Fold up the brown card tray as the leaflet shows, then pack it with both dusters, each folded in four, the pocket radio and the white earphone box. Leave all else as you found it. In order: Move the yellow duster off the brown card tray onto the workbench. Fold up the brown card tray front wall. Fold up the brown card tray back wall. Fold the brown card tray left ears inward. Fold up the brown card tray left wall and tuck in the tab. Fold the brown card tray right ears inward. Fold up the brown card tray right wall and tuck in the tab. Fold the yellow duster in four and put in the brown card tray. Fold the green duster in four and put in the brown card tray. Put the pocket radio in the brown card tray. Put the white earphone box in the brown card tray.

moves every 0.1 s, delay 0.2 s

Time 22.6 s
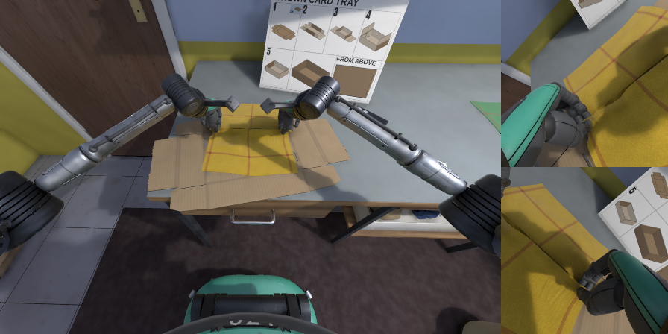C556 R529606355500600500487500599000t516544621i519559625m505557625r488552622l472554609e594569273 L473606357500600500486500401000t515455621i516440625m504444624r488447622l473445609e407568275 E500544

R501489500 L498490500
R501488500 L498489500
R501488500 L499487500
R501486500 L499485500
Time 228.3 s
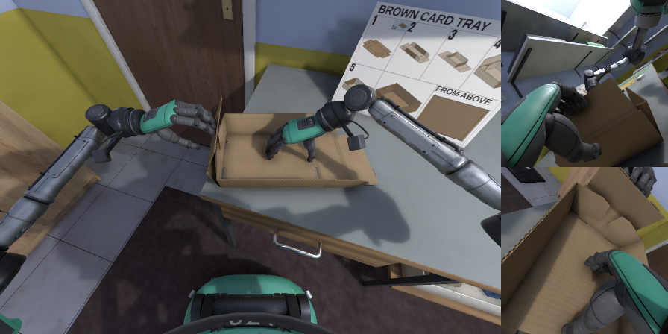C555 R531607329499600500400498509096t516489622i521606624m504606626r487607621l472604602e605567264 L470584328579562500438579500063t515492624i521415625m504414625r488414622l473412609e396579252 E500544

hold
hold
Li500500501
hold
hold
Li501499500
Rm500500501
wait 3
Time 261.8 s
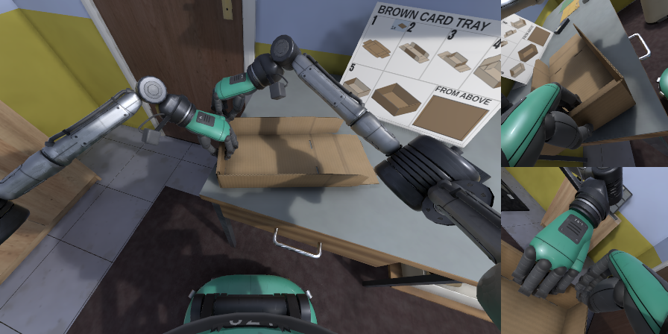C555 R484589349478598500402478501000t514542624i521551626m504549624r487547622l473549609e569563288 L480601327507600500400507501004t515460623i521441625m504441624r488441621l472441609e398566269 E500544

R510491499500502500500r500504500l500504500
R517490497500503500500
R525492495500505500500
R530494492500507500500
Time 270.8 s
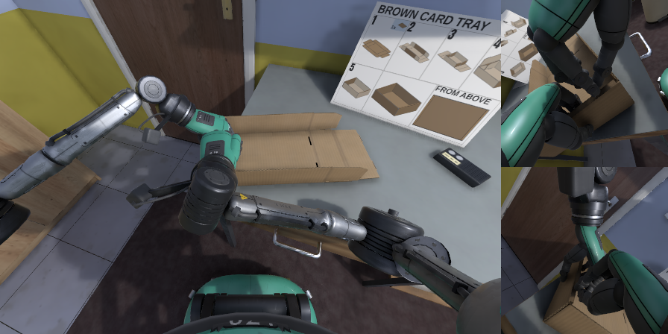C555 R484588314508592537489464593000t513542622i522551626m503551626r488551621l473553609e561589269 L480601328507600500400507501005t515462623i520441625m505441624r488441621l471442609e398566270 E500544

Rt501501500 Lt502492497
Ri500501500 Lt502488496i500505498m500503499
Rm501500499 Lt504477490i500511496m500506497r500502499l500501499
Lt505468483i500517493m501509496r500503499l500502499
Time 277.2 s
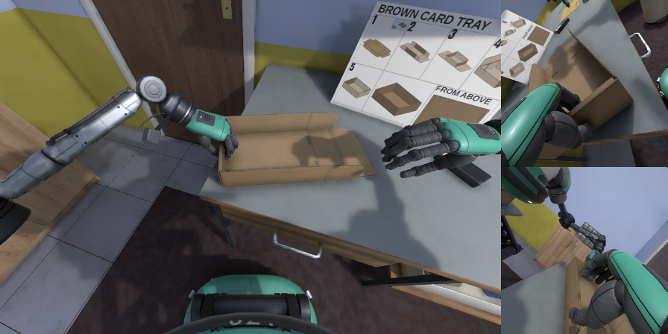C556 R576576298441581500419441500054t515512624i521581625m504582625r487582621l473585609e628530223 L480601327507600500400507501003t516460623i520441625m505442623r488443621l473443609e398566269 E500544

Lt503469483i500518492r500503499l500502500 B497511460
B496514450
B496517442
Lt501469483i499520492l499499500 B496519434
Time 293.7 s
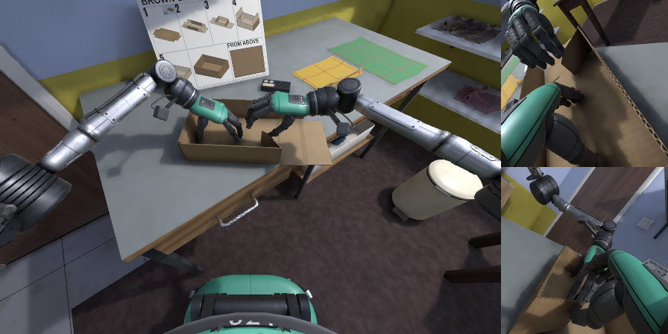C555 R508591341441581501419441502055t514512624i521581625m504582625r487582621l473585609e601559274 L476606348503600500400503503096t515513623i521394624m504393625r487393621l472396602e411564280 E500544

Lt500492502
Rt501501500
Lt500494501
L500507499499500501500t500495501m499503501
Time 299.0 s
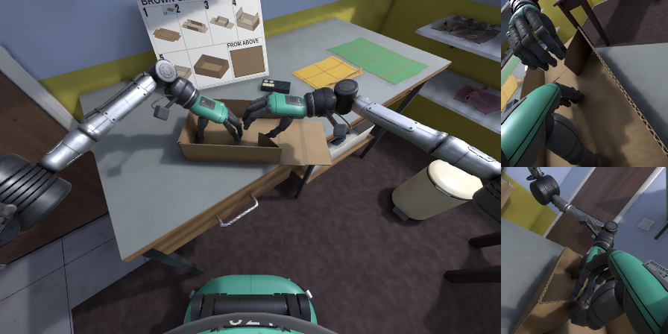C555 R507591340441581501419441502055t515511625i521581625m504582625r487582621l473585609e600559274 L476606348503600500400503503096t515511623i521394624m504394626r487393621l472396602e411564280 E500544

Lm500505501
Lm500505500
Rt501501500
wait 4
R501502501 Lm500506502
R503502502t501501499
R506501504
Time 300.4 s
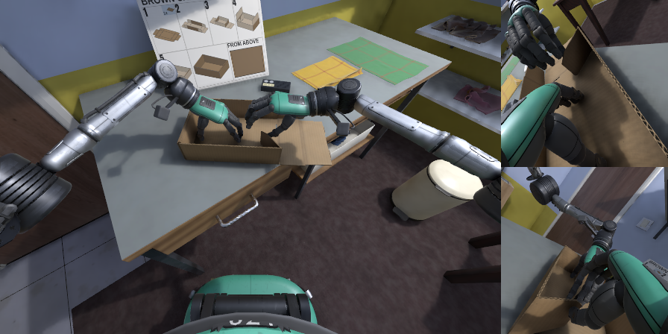C555 R510591341441581501419441502054t515513624i521581625m504582625r487582621l473585609e601559274 L477606348503600500400503503096t515512622i521394624m504394625r487393621l472396602e411564280 E500544

R511501503
R511501502
R510502501 Lm500505501
R509502501
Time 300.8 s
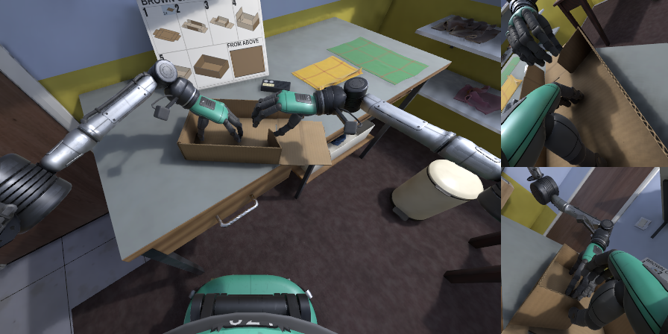C555 R514591342441581501419441502055t515512624i521581625m504582625r487582621l473585609e602559273 L477606348503600500400503503096t515512623i521394624m504394625r487393621l472396602e411564280 E500544

R509502500
R509502499
R509501499e506495497
R510501499 Lt502497500m501504501
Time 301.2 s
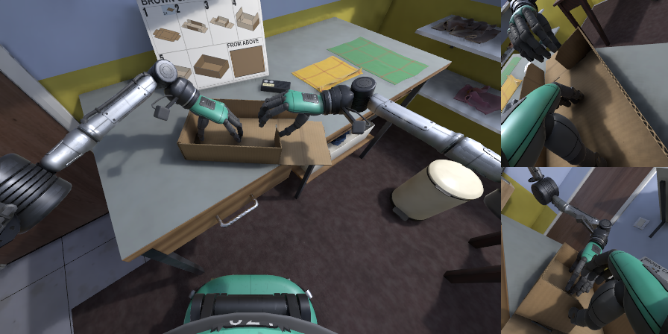C555 R518591342441581501419441502055t515512624i521581625m504582625r487582621l473585609e604559271 L477606348503600500400503503096t515511623i521394624m504394625r487393621l472396602e411564280 E500544

R510500499 Lm501504502
R511498500500501500500
R511494502500502500500
R511490507500503500500 Lm500505501
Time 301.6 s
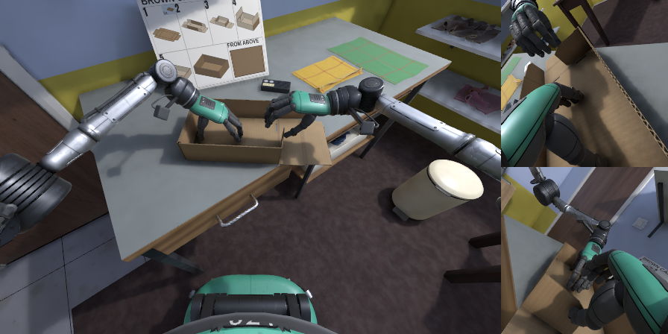C556 R523590341441581502419441502055t515512624i521581625m504582625r487582621l473585609e606557269 L476606348503600500400503503096t516511622i521394624m504393625r487393621l472396602e411564280 E500544

R511487513500505500500
R510487520500506499500 Lt501497501
R510489526499508499500
R508492532499509499500e494492510
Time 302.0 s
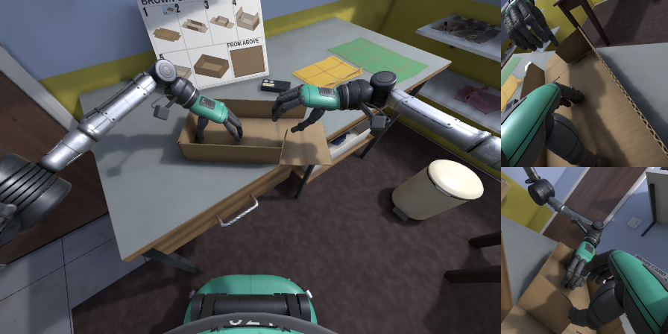C556 R527585345441581505419441507055t515512624i521581625m504582625r487582621l473585609e607555269 L476606348503600500400503503096t516511622i521394624m504393626r487393621l472396602e411564280 E500544

R508496536500511499500e491493512
R507498538500511499500e488495513
R508499539500511499500e486496514
R507501538500510498500
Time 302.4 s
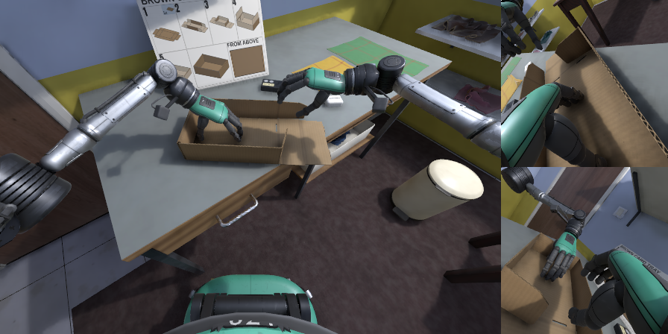C555 R531582358444582512420443518055t515512624i521581625m504582625r487582621l473585609e603553274 L476606348503600500400503503096t516511622i521394624m504394625r487393621l472396602e411564280 E500544

R506503536500509498500 Lt501497501
R505505532500506499500
R505508527500504499500
R504512521 Lt501496501
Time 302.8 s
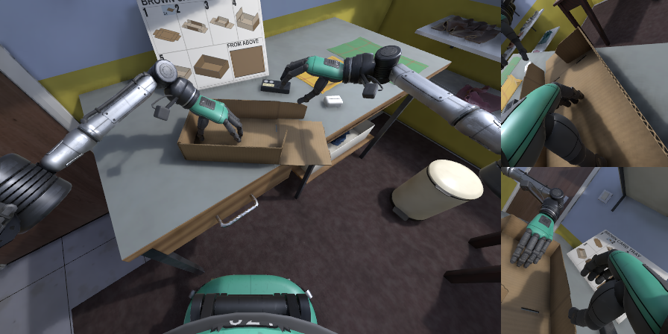C555 R534582374447583519422444529055t515512624i521581625m504582625r487582621l473585609e595552281 L477606348503600500400503503096t516511622i521394624m504394625r487393621l472396602e411564280 E500544

R502515515
R500516509501501500500 Lt500497501m500504501
R499515504
R500513501
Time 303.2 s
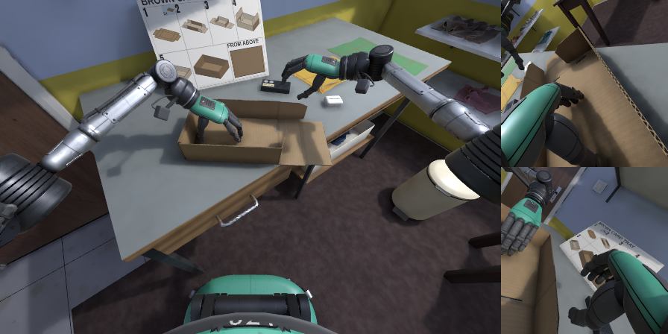C555 R536586381448583520423444530055t515512624i521581625m504582625r487582621l473585609e587553286 L476606348503600500400503503096t516511623i521394624m504394625r487393621l472396602e411564280 E500544

R500509501
R500506501
Lm500503500
hold
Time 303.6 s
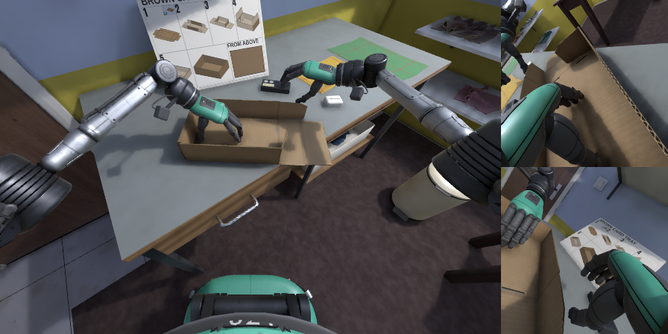C555 R536590382448583521423444531055t515512624i521581625m504582625r487582621l473585609e586554286 L477606348503600500400503503096t515511623i521394624m504394625r487393621l472396602e411564280 E500544

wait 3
Lm501503501
Lm501503502
hold
hold
Lt500497500
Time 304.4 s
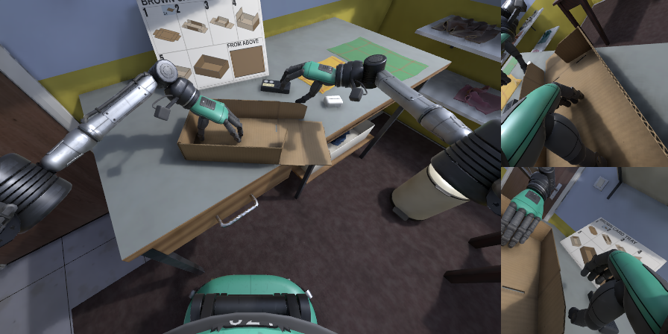C555 R536591382448583521423444530055t515512624i521581625m504582625r487582621l473585609e586554286 L477606348503600500400503503096t515511623i521394624m504394625r487393621l472396602e411564280 E500544

hold
Lm500503501
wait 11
Lm500504500
hold
hold
hold
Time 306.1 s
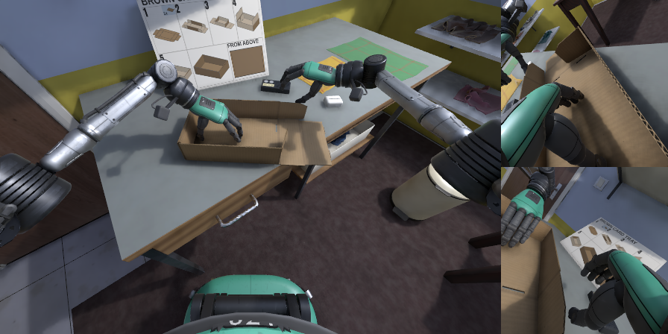C555 R536591382448583521423444530055t515512624i521581625m504582625r487582621l473585609e586554286 L476606348503600500400503503096t515511622i521394624m504393625r487393621l472396602e411564280 E500544

hold
R500501499
R500501496 Lm500504502
R501502492
R500502488e518500490 Lm500505502
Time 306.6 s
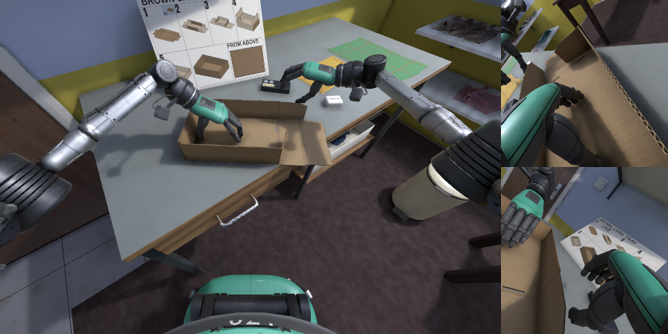C555 R536591381448583521423444530055t515512624i521581625m504582625r487582621l473585609e587554285 L476606348502600500400502503096t515511622i521394624m504393625r487393621l472396602e411564280 E500544

R499502484
R498502480
R496502478
R493502479t500500501
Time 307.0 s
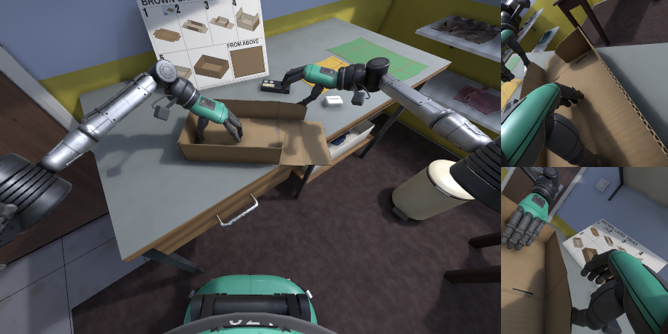C555 R535591376449583521423444530055t515512624i521581625m504582625r487582621l473585609e596555280 L476607348503600500400503503096t515511622i521394624m504393625r487393621l472396602e411564280 E500544

R490502480
R487503481
R485503483
R483503486 Lm501505501
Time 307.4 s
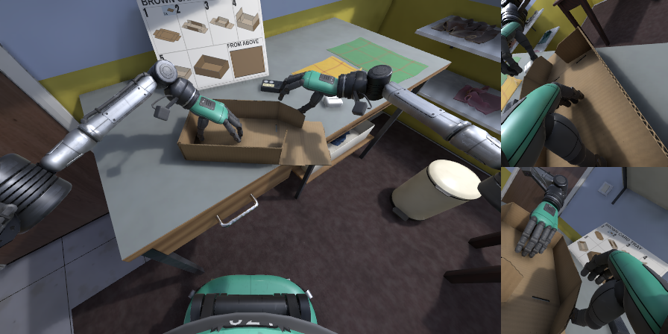C555 R532591367449583521423444530055t514512625i521581625m504582625r487582621l473585609e602556274 L476606348503600500400503503096t515511622i521394624m504393625r487393621l472396602e411564280 E500544

R481502489t502500500e504497498
R479502491
R478501494
R477501497
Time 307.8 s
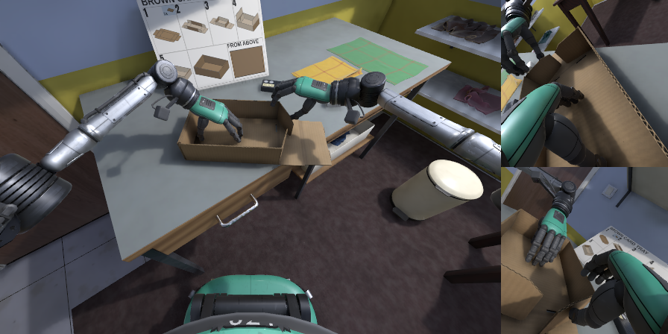C555 R525591361448583521423444530055t514511625i521581625m504582625r487582621l473585609e604556272 L476606348503600500400503503096t515511622i521394624m504394625r487393621l472396602e411564280 E500544

R478501500t502501500
R480502502
R483502503t501502499
R486502505
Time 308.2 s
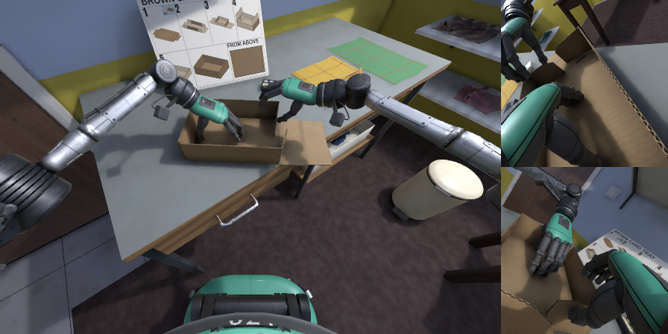C555 R516591360448583521423444530056t515511625i521581625m504582625r487582621l473585609e601557275 L476606348503600500400503503096t515511622i521394624m504394625r487393621l472396602e411564280 E500544

R488501505
R490501505
R492502505 Lm500505501
R493502505
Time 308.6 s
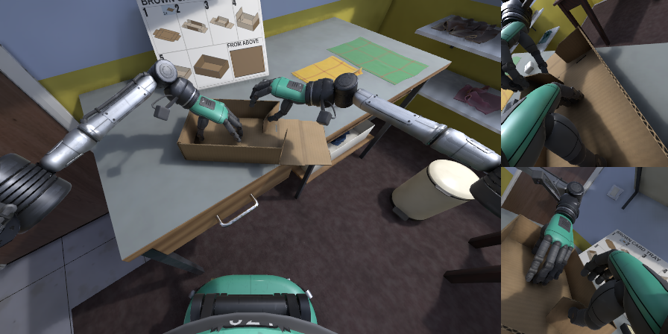C555 R510591362448583521423444530055t516512624i521581625m504582625r487582621l473585609e598557277 L476606348503600500400503503096t515511622i521394624m504394625r487393621l472396602e411564280 E500544

R495502505t500501501
R496502504t499501501e497496504
R497502504
R497501503
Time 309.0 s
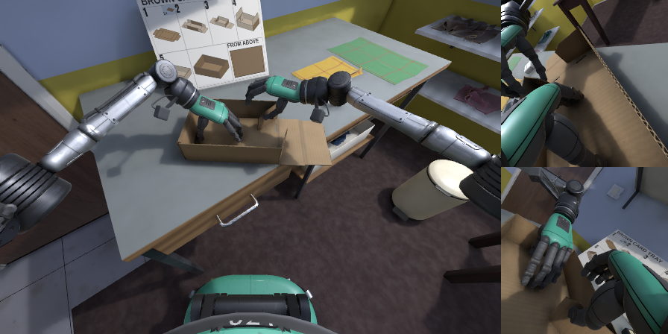C555 R508591364448583521423444530055t516512624i521581625m504582625r487582621l473585609e596557279 L476606348503600500400503503096t515511622i521394624m504394625r487393621l472396602e411564280 E500544

R498502502
R498502502
hold
hold
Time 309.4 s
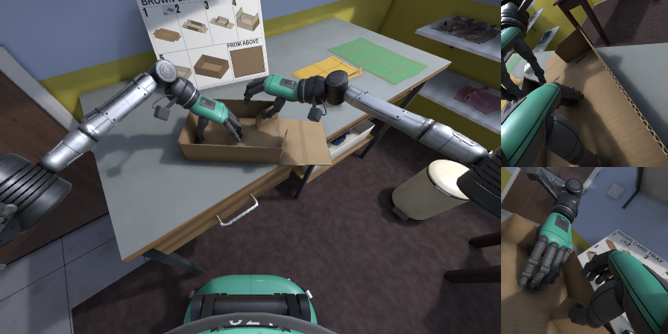C555 R507591364448583521423444530054t515512625i521581625m504582625r487582621l473585609e595557280 L476606348503600500400503503096t515511622i521394624m504394625r487393621l472396602e411564280 E500544

hold
hold
Rt499500499
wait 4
R499502502
R498502503
R497502503
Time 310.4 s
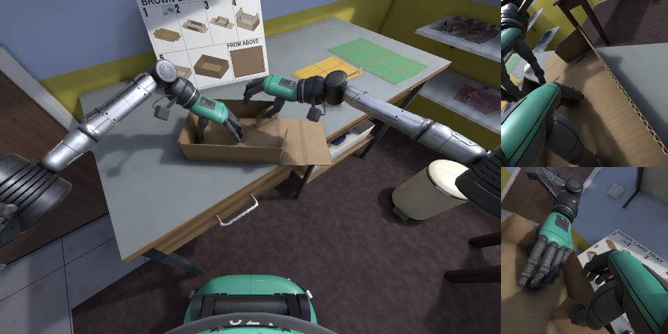C555 R507591365448583521423444530055t515512624i521581625m504582625r487582621l473585609e594557280 L476606348503600500400503503096t515511622i521394624m504394625r487393621l472396602e411564280 E500544

R497502503t500501501
R497503503
R497503504
hold
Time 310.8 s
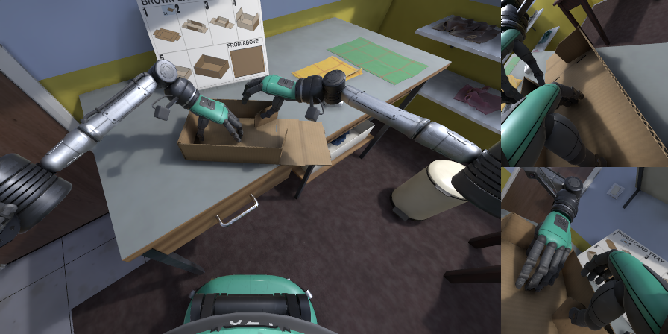C555 R506592366448583521423444530055t515512624i521581625m504582625r487582621l473585609e593557281 L476606348503600500400503503096t515511622i521394624m504394625r487393621l472396602e411564280 E500544

hold
hold
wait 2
R501502499
R502502498t500500499
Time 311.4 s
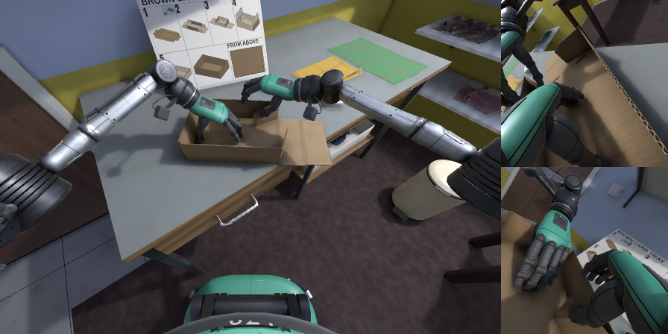C555 R505592366448583521423444530055t515512625i521581625m504582625r487582621l473585609e592557281 L476606348503600500400503503096t515511622i521394624m504394625r487393621l472396602e411564280 E500544

R505502495
R508501493
R512501492
R513502492
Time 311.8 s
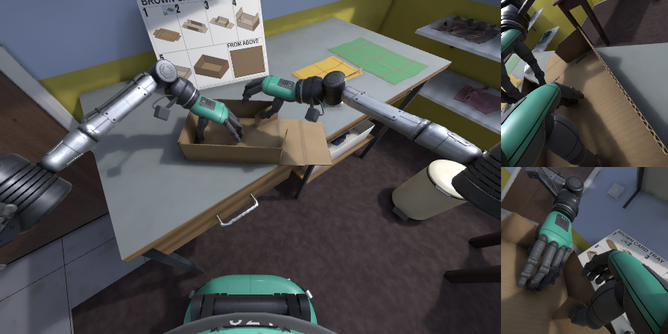C555 R507592364448583521423444530055t515512624i521581625m504582625r487582621l473585609e595557279 L476606348503600500400503503096t515511622i521394624m504394625r487393621l472396602e411564280 E500544

R514502493
R514502493
R514501495
R514502497
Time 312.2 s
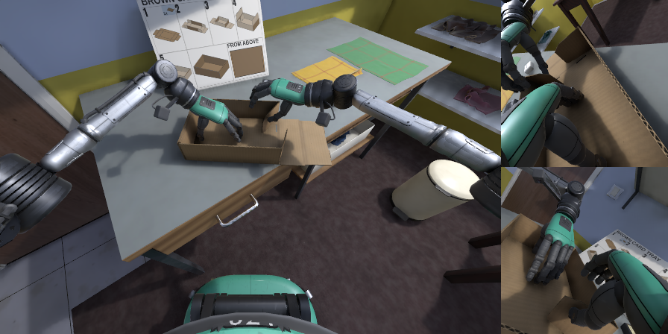C555 R513592361448583521423444530055t515512624i521581625m504582625r487582621l473585609e600557275 L476606348503600500400503503096t515511622i521394624m504394625r487393621l472396602e411564280 E500544

R513502499
R513502499e506496496
R512502500e505496497
R512501500499499500500e504497497
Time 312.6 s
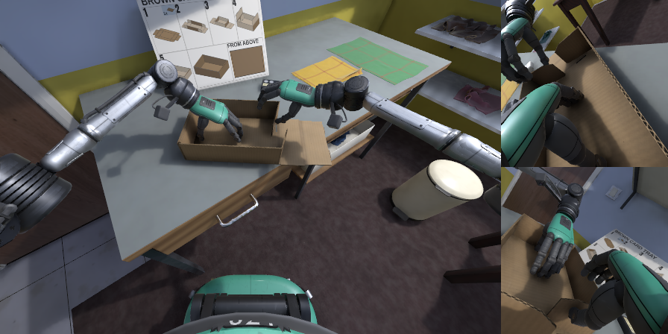C555 R518592359448583521423444530055t515512624i521581625m504582625r487582621l473585609e603557273 L476607348503600500400503503096t515511622i521394624m504394625r487393621l472396602e411564280 E500544

R511502497499497500500e504500497
R511501495500495501500e504500497
R511502492500493501500 Lm501504502
R511501490500492501500
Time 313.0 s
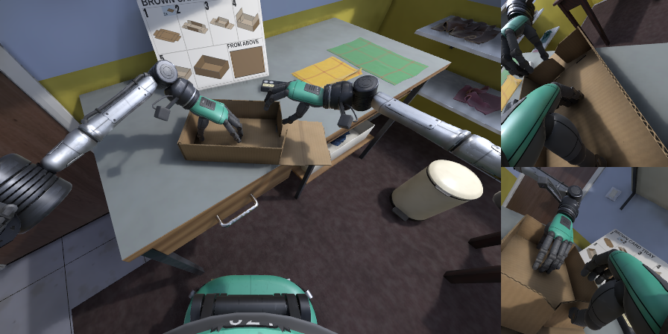C555 R523592358447583519422444528055t515512624i521581625m504582625r487582621l473585609e605556271 L476606348503600500400503503096t515511622i521394624m504394625r487393621l472396602e411564280 E500544

R508501487500492501500
R505501485500491501500
R502501484500491501500
R500502484500491500500
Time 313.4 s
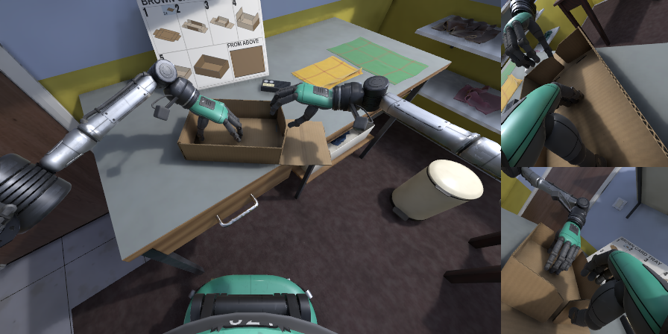C555 R526591352444582513420443518055t515512624i521581625m504582625r487582621l473585609e606557270 L476606348503600500400503503096t515511622i521394624m504394626r487393621l472396602e411564280 E500544

R499502483500492500500
R498501484500492501500 Lm500505501
R498501485500493501500 Lm500505500
R498501487500493501500
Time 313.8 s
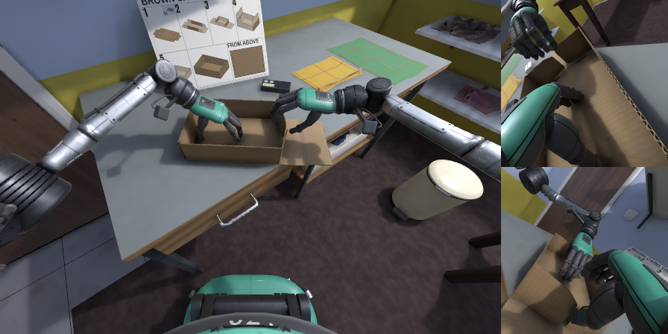C555 R526591345442581507419442509055t515512624i521581625m504582625r487582621l473585609e607558268 L476606348503600500400503503096t515511622i521394624m504394626r487393621l472396602e411564280 E500544

R498502491499495500500
R498502495499497500500
R499501497
R500501499500499500500
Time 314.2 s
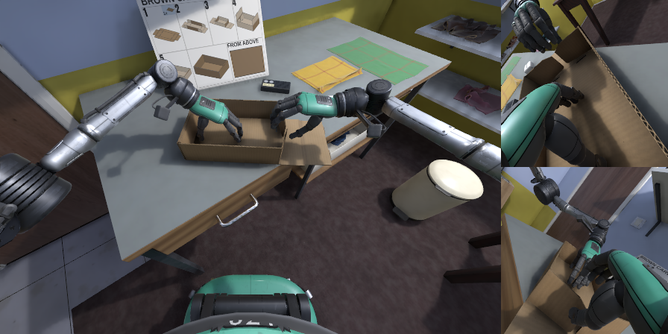C555 R525591340442581502419442503055t515512624i521581625m504582625r487582621l473585609e607558268 L476606348503600500400503503096t515511622i521394624m504394625r487393621l472396602e411564280 E500544

hold
hold
hold
hold
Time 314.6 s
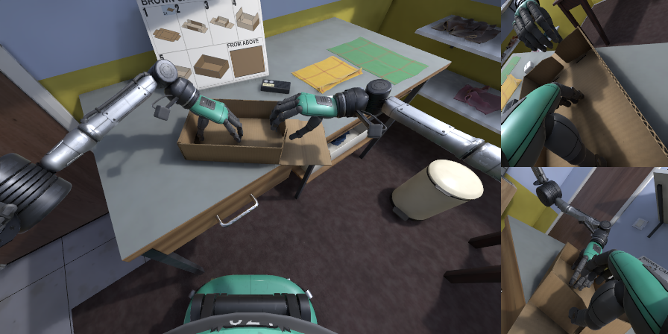C555 R525591340442581502419441502055t515512624i521581625m504582625r487582621l473585609e607558268 L476606348503600500400503503096t515511622i521394624m504394625r487393621l472396602e411564280 E500544

hold
Lm500505502
hold
hold
hold
hold
hold
hold
hold
hold
Lm500504501
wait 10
Lm501504500
hold
hold
R498502501
R497502502e499496503
R493501503
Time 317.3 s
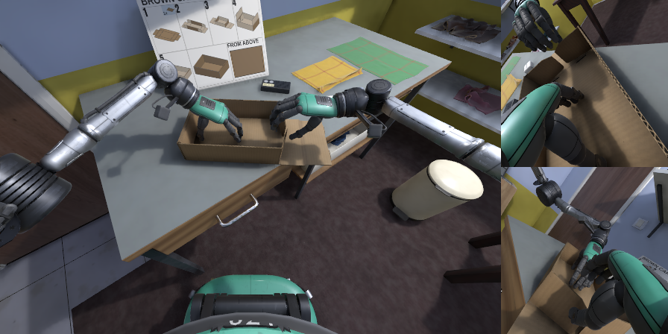C555 R525591340442581502419441502055t515512624i521581625m504582625r487582621l473585609e607558268 L476606348502600500400502503096t515511622i521394624m504393625r487393621l472396602e411564280 E500544

R490501505 Lm500505502
R486502505
R483502505
R480501503
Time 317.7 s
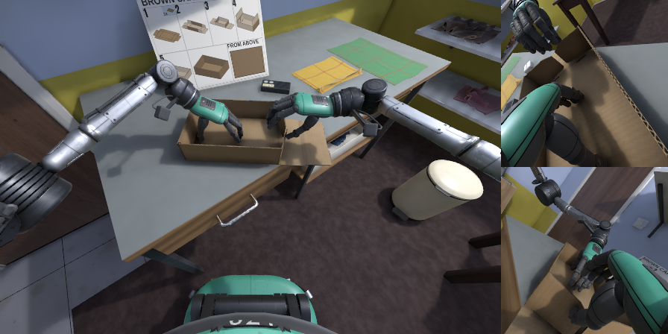C555 R522591341441581502419441502055t515512624i521581625m504582625r487582621l473585609e605558270 L476607348502600500400502503096t515511622i521394624m504393625r487393621l472396602e411564280 E500544

R479501501
R479501499t500500501
R479502497
R481502494
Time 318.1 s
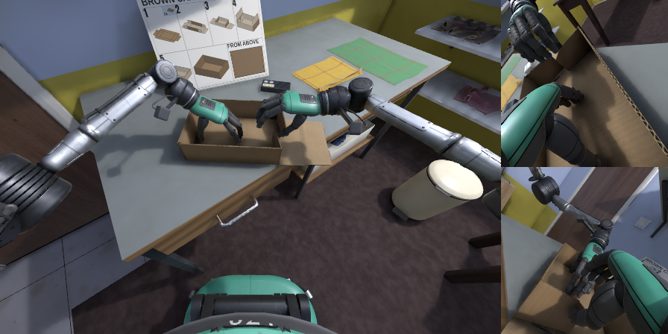C555 R514591342442581502419442502055t515512624i521581625m504582625r487582621l473585609e601559273 L476607348503600500400503503096t515511622i521394624m504394625r487393621l472396602e411564280 E500544

R483502493e499499502
R486502493e500498502
R489501494t500501500
R492502494
